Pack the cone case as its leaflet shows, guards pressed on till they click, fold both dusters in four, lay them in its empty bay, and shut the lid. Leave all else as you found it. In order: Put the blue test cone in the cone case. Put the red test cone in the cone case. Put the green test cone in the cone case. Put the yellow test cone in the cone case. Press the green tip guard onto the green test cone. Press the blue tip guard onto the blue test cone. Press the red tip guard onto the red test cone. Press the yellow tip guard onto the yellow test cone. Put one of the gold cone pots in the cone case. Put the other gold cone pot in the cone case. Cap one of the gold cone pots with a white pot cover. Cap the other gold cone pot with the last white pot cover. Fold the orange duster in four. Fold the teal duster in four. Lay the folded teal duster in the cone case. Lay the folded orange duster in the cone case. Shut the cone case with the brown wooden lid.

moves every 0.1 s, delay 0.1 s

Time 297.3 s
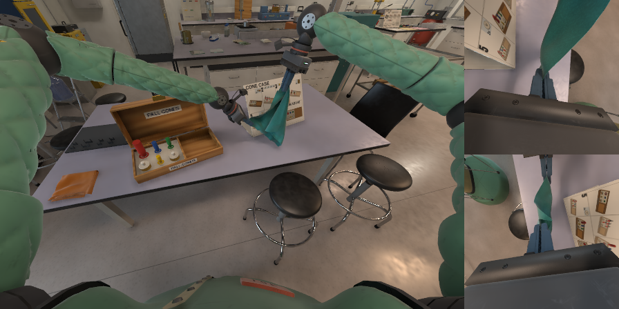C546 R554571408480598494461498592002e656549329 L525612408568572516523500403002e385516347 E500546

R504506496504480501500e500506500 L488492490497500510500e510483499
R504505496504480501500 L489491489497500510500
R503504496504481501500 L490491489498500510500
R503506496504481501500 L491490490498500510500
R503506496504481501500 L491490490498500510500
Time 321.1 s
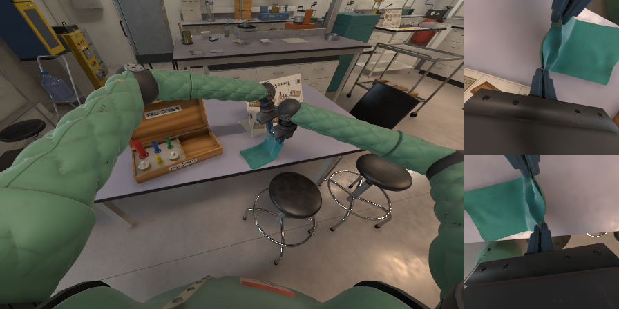C546 R560631395514596524587477543002e661587318 L551630417529596497413525457002e424547364 E500546

R475496486505500490500 L474496487504500490500
R475500487504500491500 L474501487505500490500e459513492
R475505487504500491500 L475505486504500490500e462513491
R476509487504500491500 L475508486504500491500
R476512487504500492500e477499522 L476512487504500491500
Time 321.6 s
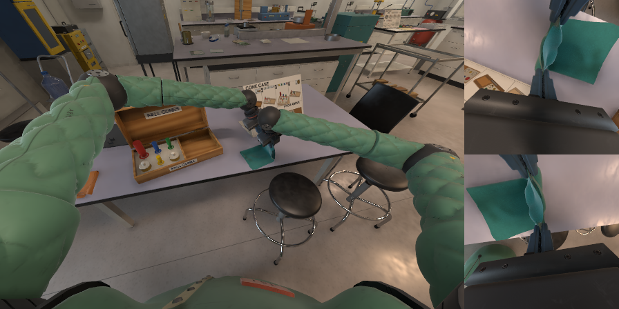C546 R548632388529590531582460541002e650590328 L538632410545589505419543460002e401550359 E500546

R477513488504500493500e478489523 L477514488504500491500
R479515490503500493500e479485523 L478516489504500492500
R481518489503500493500e476483524 L480519489503500493500
R482520490503500494500e476483523 L482520489503500494500
R483522491502500495500e476494519 L483523490503500494500
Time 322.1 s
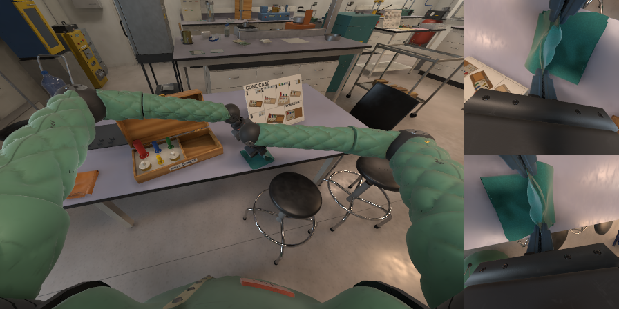C546 R538641383539584537576448538002e639582339 L528641405556582510426555463002e385559352 E500546

R485522492501500496500e477497516 L485522492503500495500
R488520493501500497500e481495514 L488520493502500496500
R493514495501500498500e486495510 L492514495
R497507497 L496508497
R499501499
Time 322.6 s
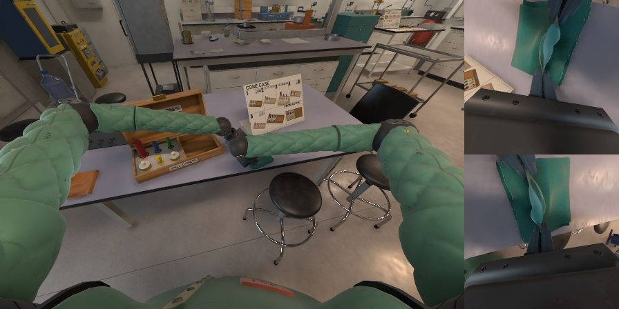C546 R534651381543581539574443537002e632580344 L523650402561579513429561464002e380566349 E500546

hold
hold
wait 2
L501499499
R501498499
hold
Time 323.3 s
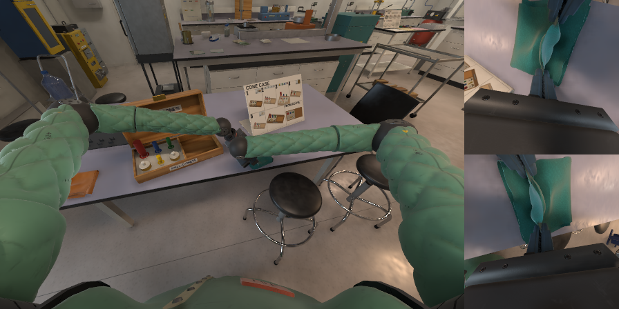C546 R533651381543582538574443537002e632580344 L523651402560579513429560464002e380566349 E500546

hold
hold
R499499499 L498498497
R499499499501500500518 L496497497500500499518
R502496501 L500495499
R506493502500500500538 L505493501500500500538
